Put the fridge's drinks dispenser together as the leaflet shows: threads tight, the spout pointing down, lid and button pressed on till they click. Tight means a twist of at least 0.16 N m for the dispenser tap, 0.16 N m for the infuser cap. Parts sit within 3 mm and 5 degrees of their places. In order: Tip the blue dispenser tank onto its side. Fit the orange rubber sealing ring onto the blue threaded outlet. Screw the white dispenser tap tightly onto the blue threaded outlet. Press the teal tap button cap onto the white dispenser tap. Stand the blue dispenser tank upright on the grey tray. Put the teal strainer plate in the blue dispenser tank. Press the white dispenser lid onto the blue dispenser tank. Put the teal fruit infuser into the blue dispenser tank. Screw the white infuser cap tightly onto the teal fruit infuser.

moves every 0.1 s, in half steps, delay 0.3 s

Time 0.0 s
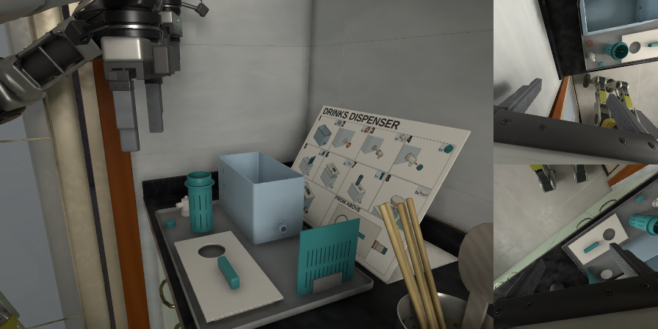C516 R462522364500600500501500600110e444487297 L452500465500600500499500400110e440477402

hold
R500494500 L500494500
R500480500e500482500 L500480500e500482500
R500464500e500464500 L500464500e500464500
R500454500e500454500 L500454500e500456500
R500450500e499454502 L500450500e499454502
R500452500e499456502 L500454500e499454502
R500462500e500460500 L500462500e501460498
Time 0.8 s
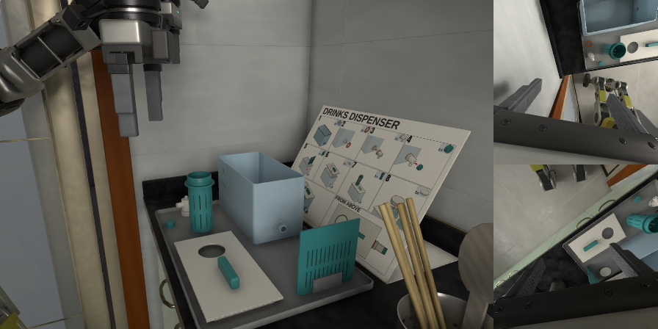C516 R462514364500600500501500600110e444480297 L452493465500600500499500400110e440471402

R500474500e501466496 L500474500e501468496
hold
R500500500
hold
hold
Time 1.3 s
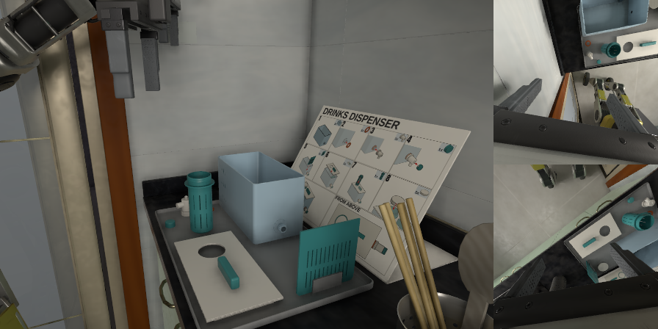C516 R462505364500600500501500600110e444471297 L452484465500600500499500400110e440461402

hold
R506510494498494493500e497492490
R515524482497486484495e494486476 L500498500
R529544468495476473500e494498457 L501496496505506504500e495494485
R542560455491464461494 L503490491514514509500e489490471
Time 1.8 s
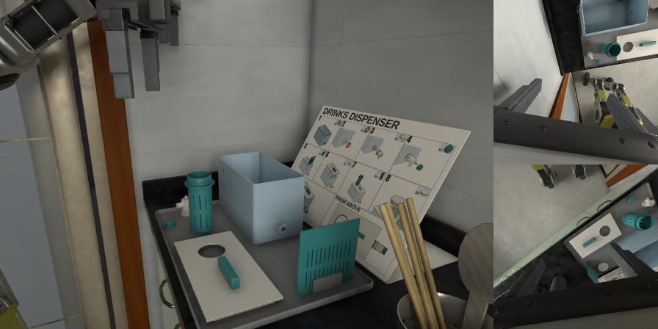C516 R463507363502600499499501600110e444471296 L452484465500600500499500400110e440461402

R549568446488450451500 L507482479526526516500e490502452
R550566444485440448494 L508476471534536523500
R541554451485440452500 L508476467533538527500e501544443
R533542461485444459500 L508478467530536528500e522582468
R529536468481442459495 L502480471535536534500e533612486
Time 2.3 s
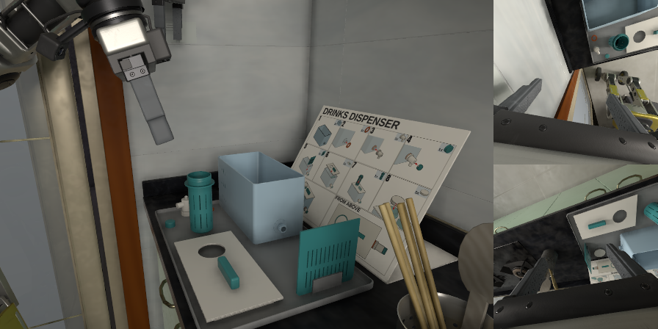C516 R474522351540592499464517592093e442474280 L453480461490598519480516403110e438462392

R523534470477436458500 L493480472544538543500e527626491
R518528473475432457494 L486480469549538552500e514632490
R516518478473432456500 L485480465553536553500e499636491
R512512485469434455495e461516443 L486484461556536552500e486638493
R510506491468436452500e461512450 L488490455558538551500e471642498
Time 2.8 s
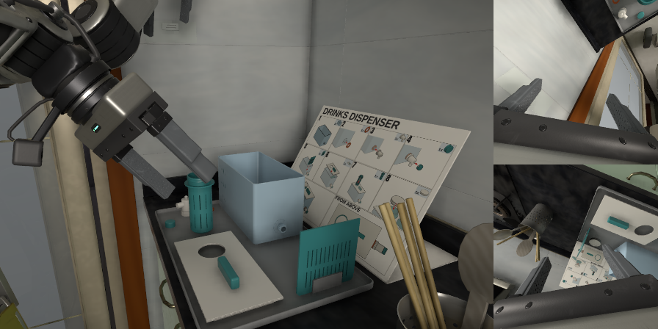C516 R481532342569570517433553552082e434482262 L452474453471575559439533428110e443492386

R506502494466436452494e461514454 L486494463561534550500e465646528
R506498496465438449500e461514460 L478492479565524549500e460644569
R504496499465442449494 L474490489568518548500e447634581
R500496500463444449500 L476488489569514550500
R496496501462444446495 L480488480569510550500
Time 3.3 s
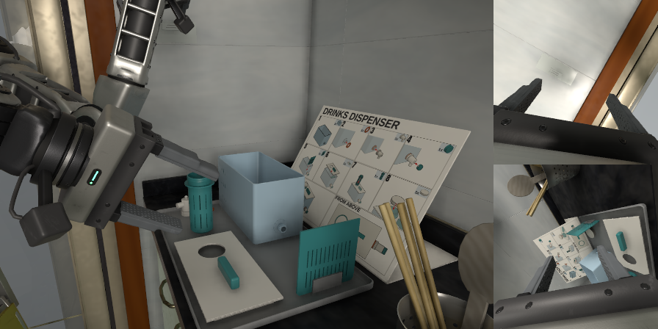C516 R483534339576546545453588491071e423486248 L448471443474514596407524471110e436531392

R494500500462446446500 L486490467566508552500
R494504500462446446494 L496494458565506555500
R492506499460446445500 L503500450564504557500
R488508498460446447495 L510510442564504557500e397546586
R485512495460446447500 L517520436563502557500e399530587
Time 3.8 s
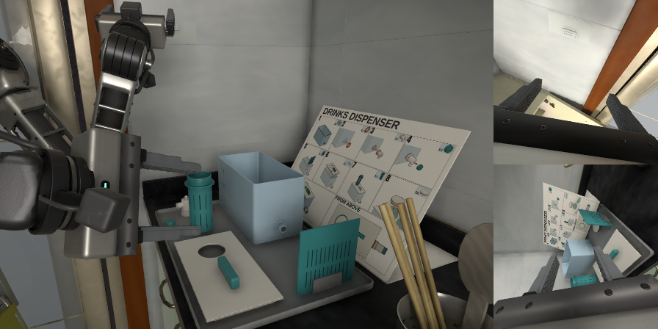C516 R482534339564531570516584448054e416490242 L444469435496446584402487487110e412559411

R487518489460446447494 L523534432562498558500
R489522483459446449500 L526546428562496558500
R491522478457446453493 L528562429562496558500
R494522475459446455500 L530578430562496558500
R495518477467454463500 L528592434564496557500
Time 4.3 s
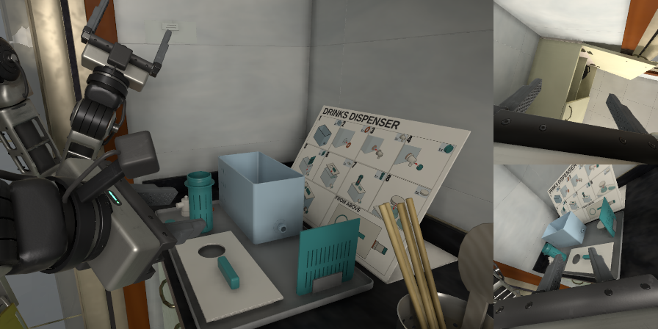C516 R479538337540535585577537448043e410502238 L449476417538417540421448467110e384566432

R498512482477468475500 L524606439565498555500e413474547
R500506489488484487500 L516622444563498555500e414470537
R499502496495494496500 L507632451563500555500e413468522
L497638461561502554500e412466509
L487640470558502551500e419464501
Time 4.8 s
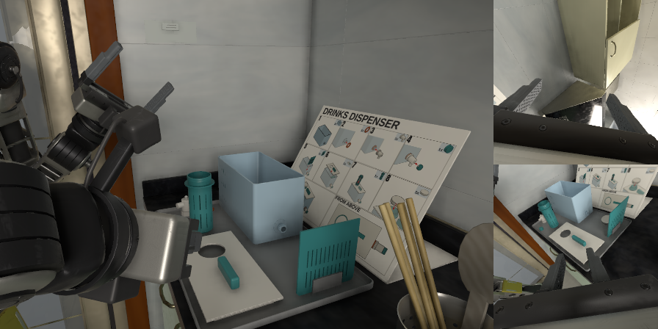C516 R478542331522549584597500475036e412503239 L455504400579439495454446430110e358561444

R499500502500500500500 L500500500500500500500
hold
hold
L499498502
hold
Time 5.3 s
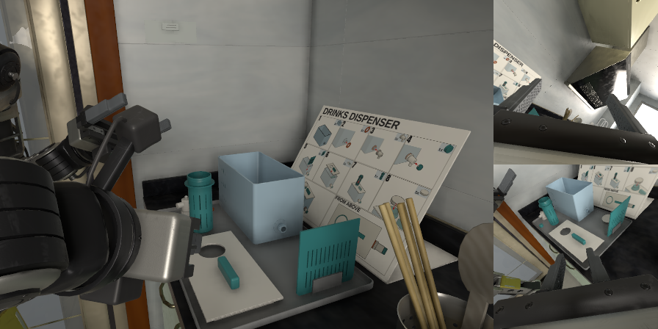C516 R478543331521550584597500476036e412503239 L455516395588455484462453420110e350558445

hold
Le488504481
Le476508460
Le473510452
Le476508455
Le486504469
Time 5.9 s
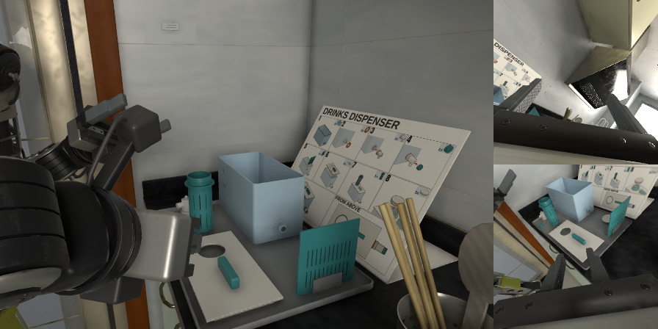C516 R478543331521550584597500476036e412503240 L455516396588455485462453420110e348559441

R500498500
hold
hold
L505510487508504501500
L513522471518508504500
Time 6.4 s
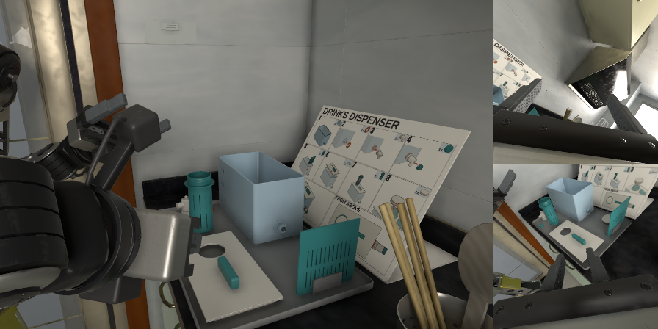C516 R478542331521550584597500476036e412503239 L455516396588455485462453420110e344560435

L525540449528516506500
L531556432531524509500
L530568434520530516500
L522572446505530523500
L503570474494520528500
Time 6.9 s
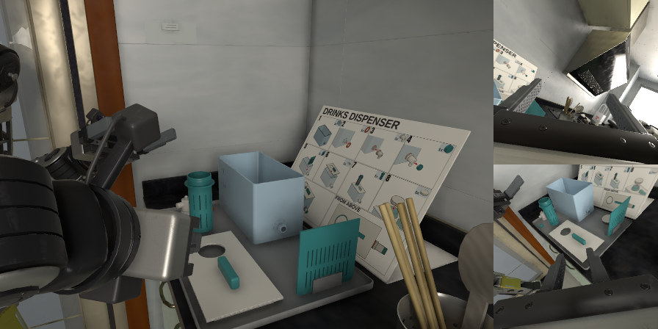C516 R478542331521550584597500476036e412503239 L460524385587463467454466418110e350562435

L487564500492510529500
L482548508496502522500
L484532509502498513500
L492516505
hold
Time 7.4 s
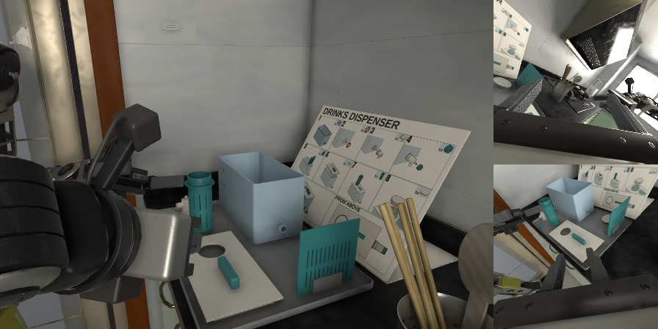C516 R478542331521550584597500476036e412503239 L460542379587482454451454426110e348561434

hold
hold
L490518505504498506500
L476538513513494511500
L458562523527492518500
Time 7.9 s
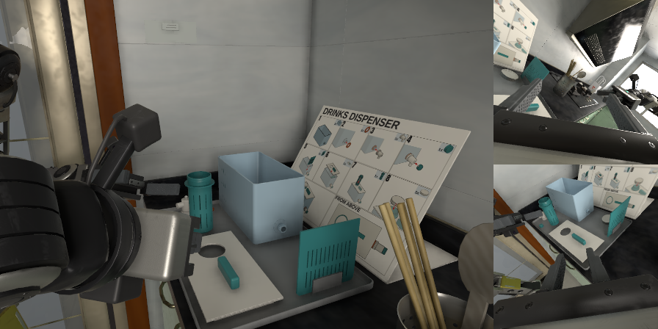C516 R478542331521550584597500476036e412503239 L459544380588485454453453425110e345561433

L442584530541492523500
L433592533548496526500
L430590536551498525500e429444468
L427582537551502525500e438444471
L430572534549506524500e449446477
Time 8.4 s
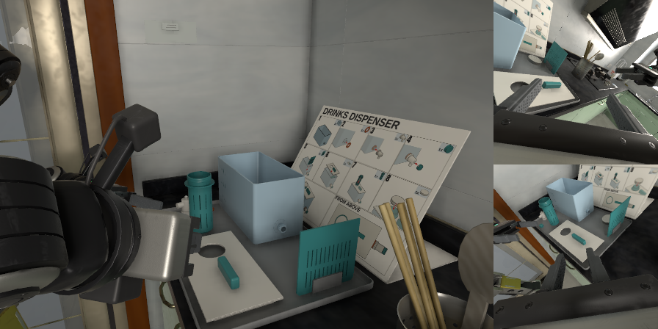C516 R478542331521550584597500476036e412503239 L447562386590513459464470412110e327551424

L446554527537506520500
L463534519523504513500
L482516508511502506500
hold
hold
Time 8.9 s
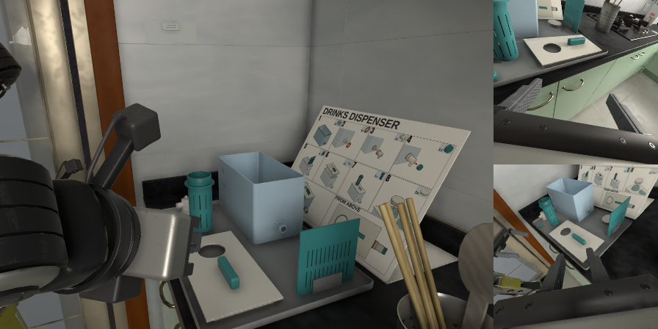C516 R478542331521550584597500476036e412503239 L431579394583544467463499407110e315539419

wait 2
B500500501
B500500508
B500500523
L499500502 B500500539
B500500553
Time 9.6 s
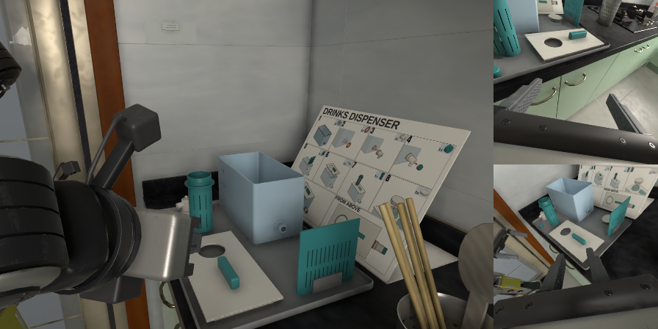C516 R478542332521550584597500476036e413503240 L430579395583545467463500407110e314538418

R499500502 B500500562
B500500566
R499500502 B500500566
B500500563
B500500554
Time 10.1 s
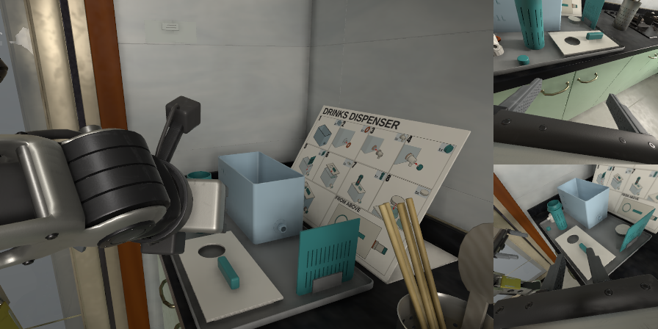C516 R481542353505550587600500494036e436503253 L422579407587545483481500402110e302538408

B500500542
R501500498 B500500527
B501500512
R501500496 B509500511
B522500526
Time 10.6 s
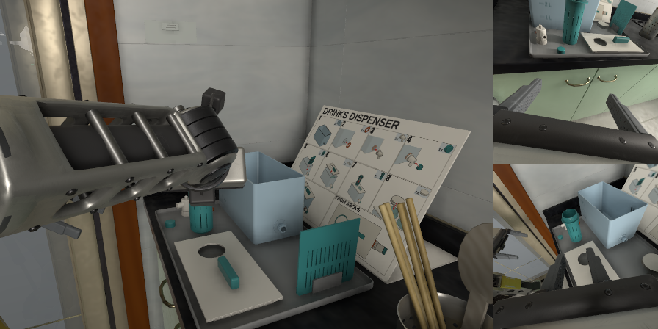C516 R480542378487550586599500514036e454503268 L411579418589545501501500400110e294538396

R503502503 B536501544
B546502555
R501502504 B549503558
B544503554
B534502542
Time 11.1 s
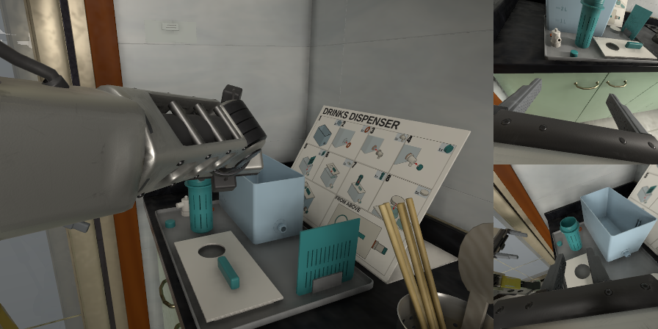C516 R487542395479550584597500525036e477503286 L414579428589545511512500401110e303538394

R499498497 B520500525
hold
L499498497
R497498497
R500500500
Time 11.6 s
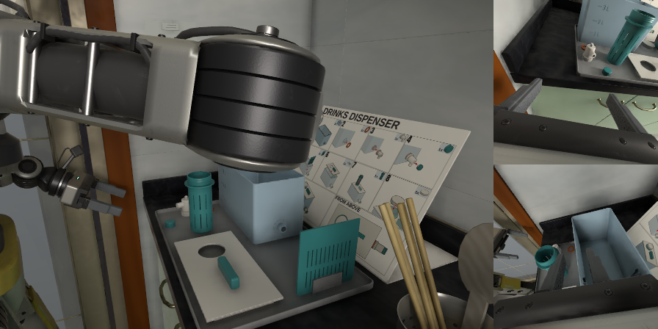C516 R497543423466550579592500540036e500503309 L420579444586546524527500404110e313538393

hold
hold
hold
R497512501
R495526502
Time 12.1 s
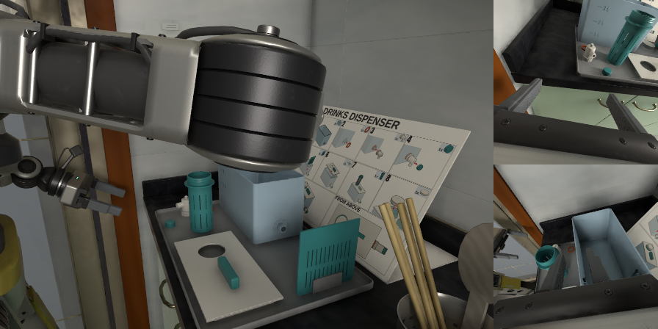C516 R497542422466550580592500539036e499503308 L420579443586545524527500404110e313538392

R494542506
R493554508500502500500
R491558512
R493552512
R497538509
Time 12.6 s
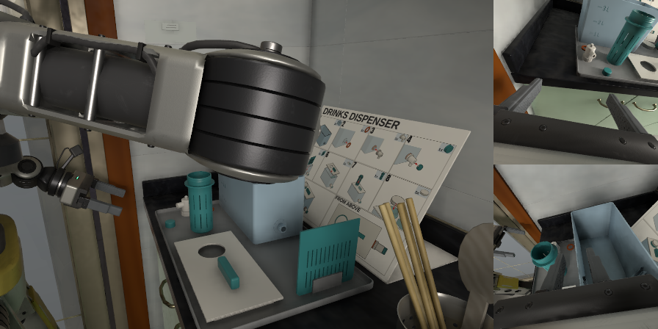C516 R495551423466550580592500539036e499507310 L420579443586545524527500404110e313538392

R498524506
R499512504
hold
hold
R500500500500500500464
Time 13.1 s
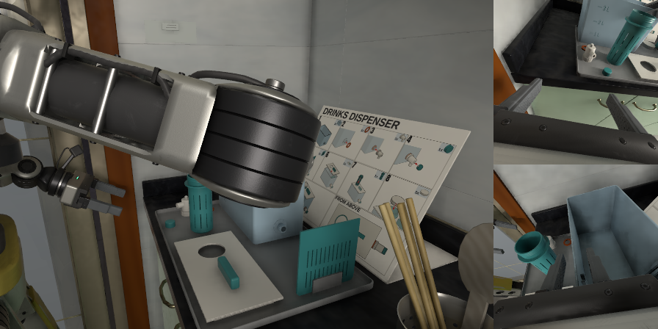C516 R494560425467550580592500538036e499512313 L420579443586545524527500404110e313538392

hold
hold
hold
hold
hold
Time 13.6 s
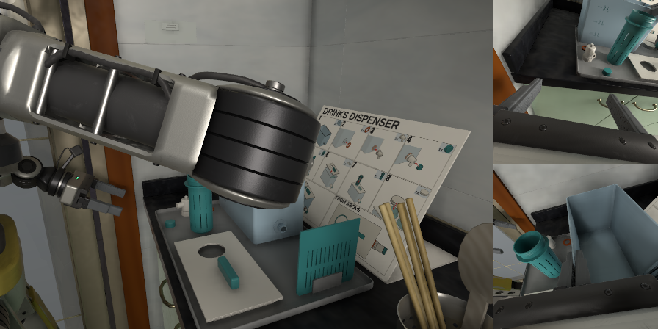C516 R494560425467550580592500538003e499512313 L420579443586545524527500404110e313538392

R500490500496500499500
R499478502491500497500
R497462503480500491500
R495446507471498485500
R495436509460498481500e520402552 Le500500500
R495434513451498478500
R495440515447500475500
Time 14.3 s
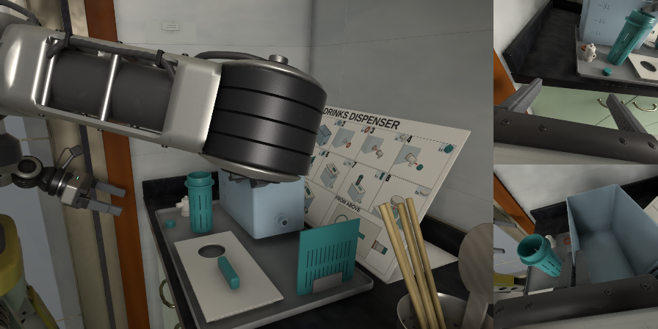C516 R494555426469561573592501538003e502500317 L420579443586545524527500404110e313538392

R494450517447500475500
R493464519447498475500
R493478519445498476500
R492492516445500476500
R492504516446500474500
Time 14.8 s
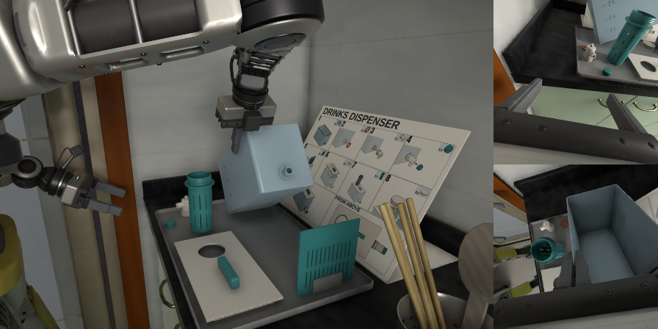C516 R493540429486594532592501538003e502476343 L420579443586545524527500404110e313538392

R495518515446498474500e439494627
R496530511445498476500e432516624
R495534507454498479500
R496534505466498483500
R499526502477500487500
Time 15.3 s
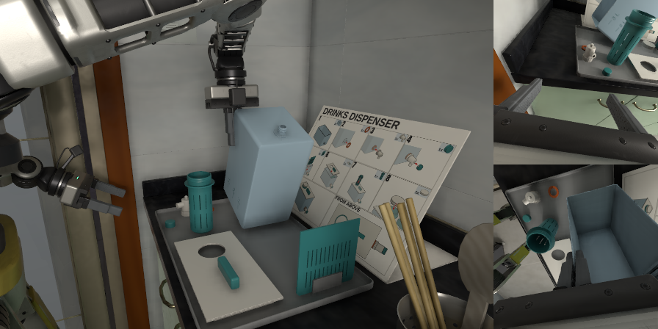C516 R491542433509597478592501538003e487472378 L420579443586545524527500404110e313538392

R499518502486500491500
R500510500
R500506500
hold
hold
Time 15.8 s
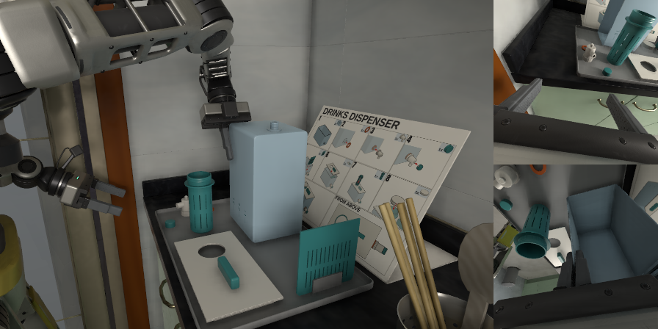C516 R491549434519587454592500539003e479480390 L420579443586545524527500404110e313538392

R500504500500500500534
hold
hold
hold
R499500502
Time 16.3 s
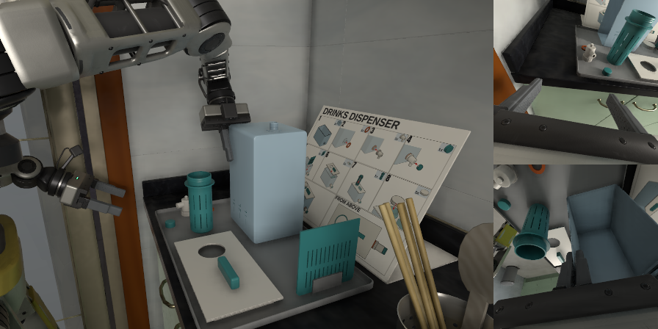C516 R491550434519587454592500539032e479480390 L420579443586545524527500404110e313538392

R493496512
R485494529
R475502546506500502500
R465520555514500507505
R458558551529500513500
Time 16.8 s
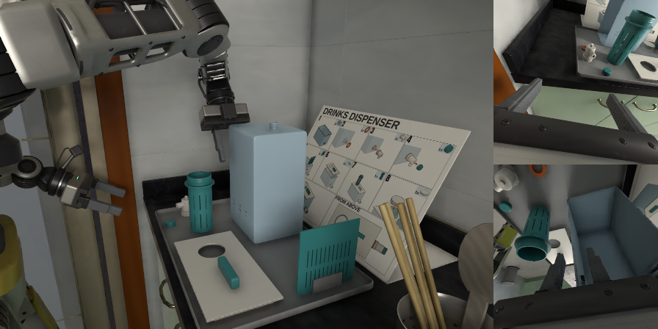C516 R489549437519587454592500539037e476481393 L420579443586545524527500404110e313538392

R453594541543500517500
R452606532548500519500
R456600529546500519500
R464574523535500515500
R476546515522502510500
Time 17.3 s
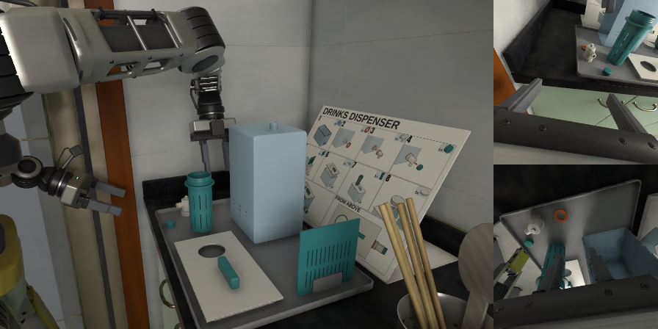C516 R478567449508598481592500539042e479489392 L420579443586545524527500404110e313538392

R489522507511502506500
R497506501506500502500
hold
hold
R501522498
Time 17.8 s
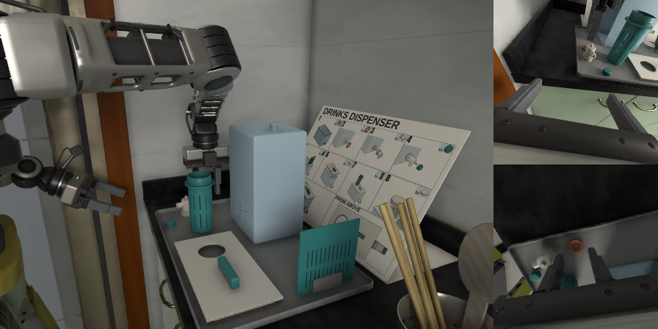C516 R472578453500600500593500538042e484494388 L420579443586545524527500404110e313538392

R501544496498500499500
R501550496
R503542499
R501526498
R500512500
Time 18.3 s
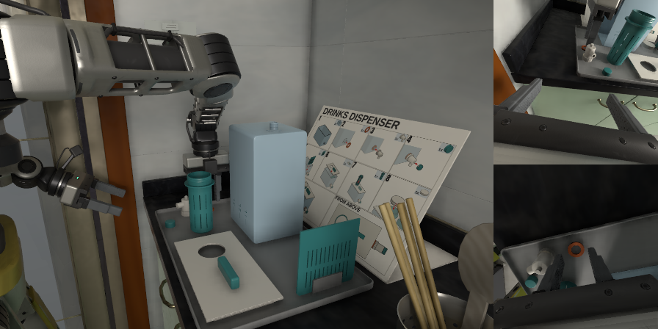C516 R473586452500600499592500538042e483499389 L420579443586545524527500404110e313538392

hold
hold
hold
R500500500500500500483
hold
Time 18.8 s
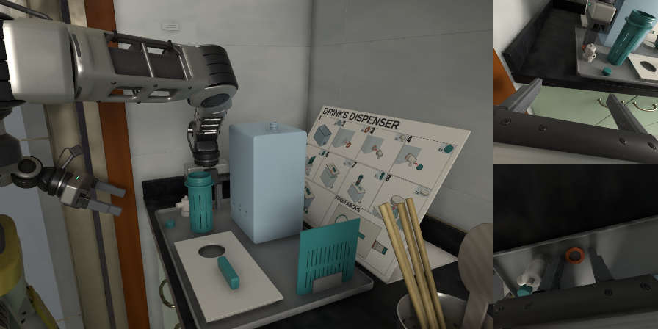C516 R473589452500600500592500538042e482501389 L420579443586545524527500404110e313538392

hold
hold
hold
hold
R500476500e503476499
